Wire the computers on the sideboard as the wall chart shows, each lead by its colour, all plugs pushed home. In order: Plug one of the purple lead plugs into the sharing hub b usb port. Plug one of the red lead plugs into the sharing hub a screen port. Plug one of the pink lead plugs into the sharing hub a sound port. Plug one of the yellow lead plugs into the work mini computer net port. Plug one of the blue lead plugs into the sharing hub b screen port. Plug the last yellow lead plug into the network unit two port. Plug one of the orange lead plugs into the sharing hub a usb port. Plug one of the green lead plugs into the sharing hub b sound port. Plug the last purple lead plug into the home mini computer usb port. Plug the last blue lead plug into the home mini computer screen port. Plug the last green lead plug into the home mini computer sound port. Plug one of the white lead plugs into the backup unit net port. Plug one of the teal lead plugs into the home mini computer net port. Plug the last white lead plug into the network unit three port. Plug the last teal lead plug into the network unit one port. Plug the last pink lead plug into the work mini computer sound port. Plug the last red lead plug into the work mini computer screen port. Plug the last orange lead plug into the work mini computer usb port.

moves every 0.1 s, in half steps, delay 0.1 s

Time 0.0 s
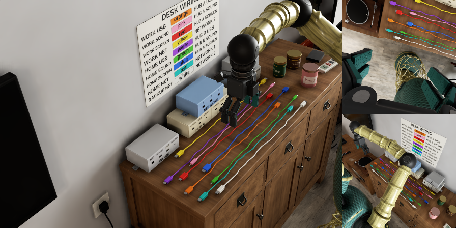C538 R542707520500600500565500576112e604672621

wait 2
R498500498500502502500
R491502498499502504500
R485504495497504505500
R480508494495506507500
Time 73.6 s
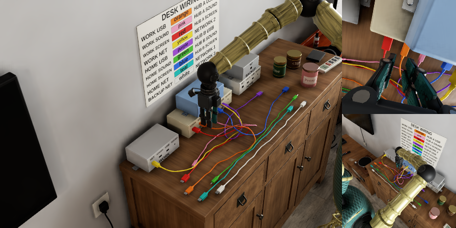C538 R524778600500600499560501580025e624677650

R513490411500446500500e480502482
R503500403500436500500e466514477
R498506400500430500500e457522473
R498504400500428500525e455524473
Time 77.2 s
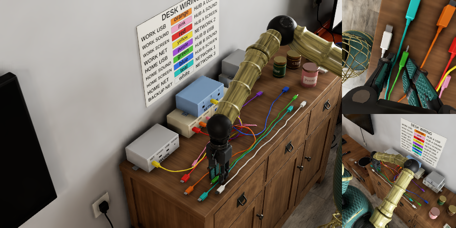C538 R528792538500600499423501563029e595695629

R500500500
hold
hold
hold
hold
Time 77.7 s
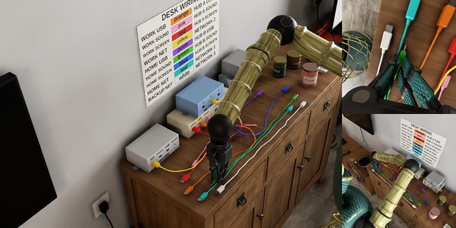C538 R528793538500600499422500563010e595695629

hold
R500490500
R500478500500502500500
R502462508500512500500e513480505
R506454515500526500500e521472510
R508450527500544498500e529460512
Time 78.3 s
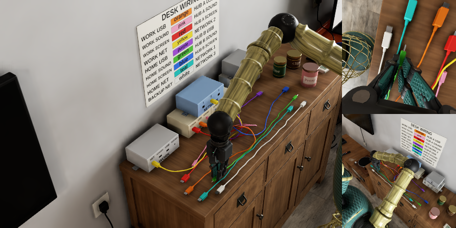C538 R528788538499600499425500566010e597692630

R510448537500558498500e536450512
R510450543500566498500e540448513
R510450545502570500500e541446511
R511452547502572500500e543448509
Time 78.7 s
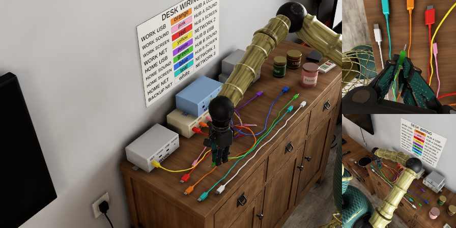C538 R530777546500600499457501590010e605682633

R512452544500572498500e545448508
R513452546500572498500e546448506
R513454550500570498500e548448505
R520462559500558500500e553458517
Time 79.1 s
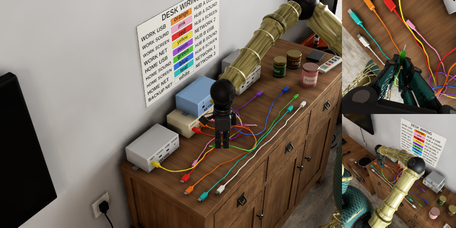C538 R532767556500600499511501599010e615670635

R527472574500546500500e560468529
R535482592500532500500e568480546
R543492607500522500500e575492561
R547496616502514500500e579500566
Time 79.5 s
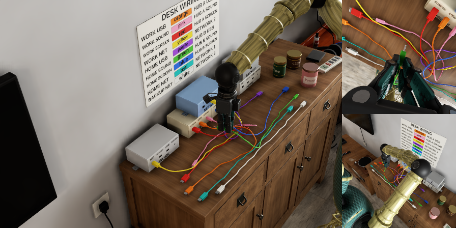C538 R538761572500600499546501589010e628663641

R547500618502510498500e580506564
R547500618502510498500e582508561
R549502618502510500500e585510559
R549504616502510500500e584514553
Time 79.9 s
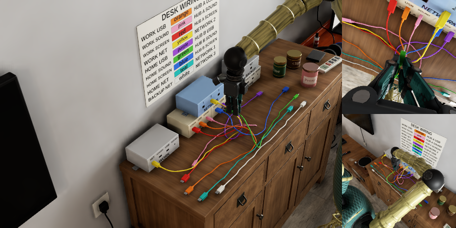C538 R549760597500600499554501584010e646664656

R547512615502510500500e579520548
R543530607502510500500e568524546
R539548598502508500500e552530541
R529568584502506500500e533536536
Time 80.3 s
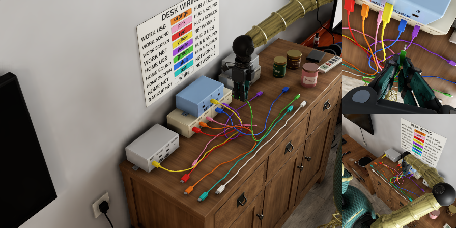C538 R559764622499600499561501579010e664668667

R518578570502506500500e517540531
R502574553e499538523
R490558539
R487538523
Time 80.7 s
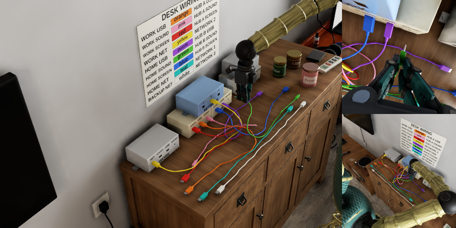C538 R563779638500600499564501577010e669677674

R489520513
R493508506
hold
hold
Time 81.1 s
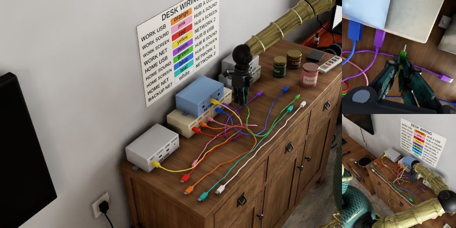C538 R561785642500600500564500577010e666679675

hold
hold
hold
R500498498
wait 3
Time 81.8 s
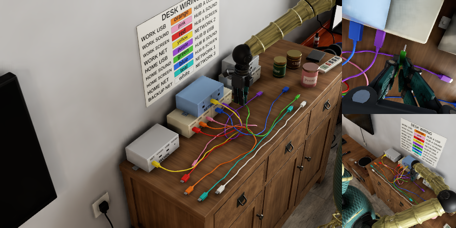C538 R561785642500600500564500577010e666679675

R491504496500502500500
R483506496
R484504500
R489500505
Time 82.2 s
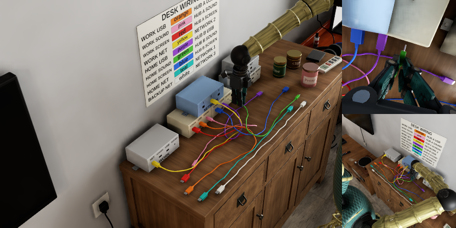C538 R558785641500600500565500576010e664680675

R490498509
R488498509
R486500509e495510505
R484502512
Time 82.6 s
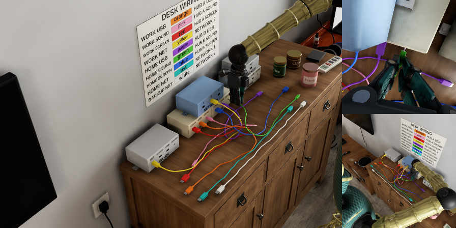C538 R556785643500600500565500576010e662680674

R484502512
R482502512
R484502512500500502500
hold
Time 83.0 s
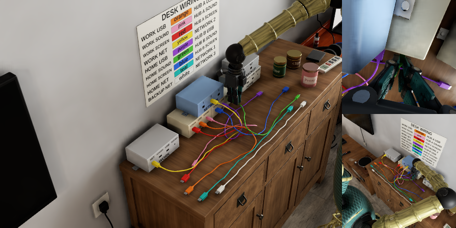C538 R555785644501600499565500576010e661681675

hold
R497502503
R502502498500500502510
hold
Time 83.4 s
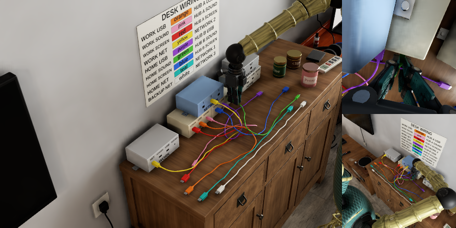C538 R555785644500600500565500576010e661681675

hold
hold
R502498498
R502490498
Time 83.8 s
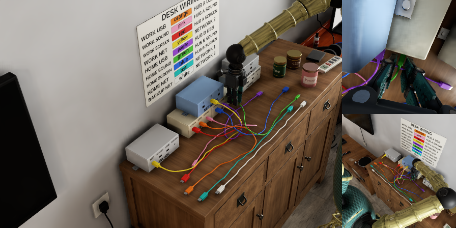C538 R555785644500600499565501576020e661681675

R505480495
R514468491500506500500e520486498
R526460488500512498500e530480497
R536464496500526498500e538474495
